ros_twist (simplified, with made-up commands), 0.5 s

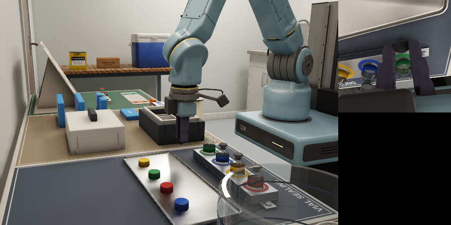R 491 176 71, 0 -1 -100, 0 -100 1, 16. Camera 778 871 308, -33 -91 -23, -94 34 1

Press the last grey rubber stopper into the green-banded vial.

twist: {linear: {x: -0.131, y: 0.014, z: 0.034}, angular: {x: 0.00, y: 0.00, z: 0.00}}
gripper: {position: 0.000}
